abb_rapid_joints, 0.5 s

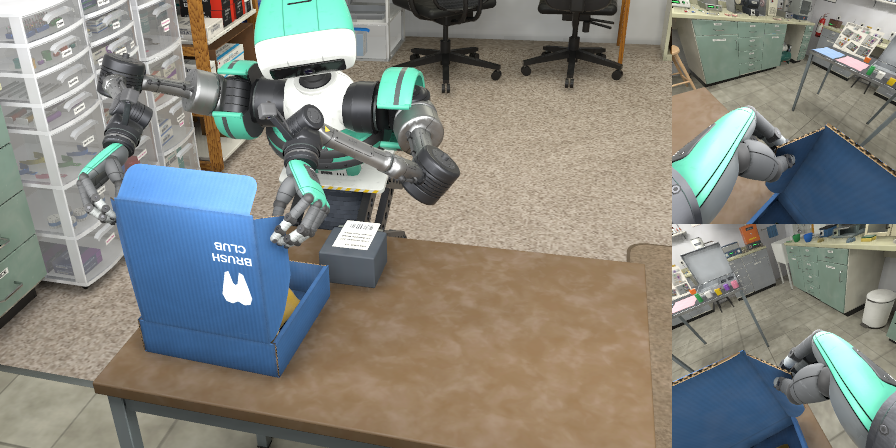R joints 145 43 -111 86 72 -48 114, 770 -165 285, 51 58 -64, 74 -67 -1, 0, tips 15 41 124, 19 53 125, 2 52 124, -12 51 121, -28 51 109. L joints 102 24 -49 82 24 -90 109, 777 140 278, 64 -38 -67, -52 -86 -1, 0, tips 15 -39 124, 21 -51 126, 5 -51 124, -13 -50 122, -27 -49 109. Torso joints 78. Base. Camera 1814 587 926, -83 -27 -49, -29 96 -5
T_ROB_R: MoveAbsJ [144.8,43.0,-111.4,86.0,71.7,-48.4,114.4], vmax, fine, tool0;
T_ROB_R: g_MoveTo 0.0;
T_ROB_R: Set_thumb [14.9,41.0,123.8];
T_ROB_R: Set_index [19.2,53.3,125.0];
T_ROB_R: Set_middle [1.5,51.9,123.6];
T_ROB_R: Set_ring [-12.0,51.3,121.2];
T_ROB_R: Set_little [-28.0,50.5,109.4];
T_ROB_L: MoveAbsJ [101.9,24.2,-49.1,82.3,23.7,-89.6,109.0], vmax, fine, tool0;
T_ROB_L: g_MoveTo 0.0;
T_ROB_L: Set_thumb [15.4,-39.1,124.0];
T_ROB_L: Set_index [21.0,-51.0,125.8];
T_ROB_L: Set_middle [4.6,-51.0,124.1];
T_ROB_L: Set_ring [-12.9,-49.7,121.7];
T_ROB_L: Set_little [-27.3,-48.9,109.4];
Set_torso [78.3];
Set_base [0.0,0.0,0.0];

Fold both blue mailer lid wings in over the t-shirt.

T_ROB_R: MoveAbsJ [146.3,37.0,-112.3,87.2,64.9,-61.1,131.6], vmax, fine, tool0;
T_ROB_R: g_MoveTo 0.3;
T_ROB_R: Set_thumb [13.9,73.1,105.8];
T_ROB_R: Set_index [19.6,37.4,118.0];
T_ROB_R: Set_middle [4.6,40.5,117.4];
T_ROB_R: Set_ring [-11.6,49.2,120.3];
T_ROB_R: Set_little [-27.8,51.3,109.4];
T_ROB_L: MoveAbsJ [101.8,23.8,-49.2,83.8,22.9,-92.8,110.9], vmax, fine, tool0;
T_ROB_L: g_MoveTo 0.3;
T_ROB_L: Set_thumb [20.2,-73.1,105.4];
T_ROB_L: Set_index [18.8,-29.2,115.9];
T_ROB_L: Set_middle [4.6,-45.0,121.1];
T_ROB_L: Set_ring [-11.9,-43.7,118.7];
T_ROB_L: Set_little [-27.2,-49.3,109.3];
Set_base [0.0,-0.1,0.0];
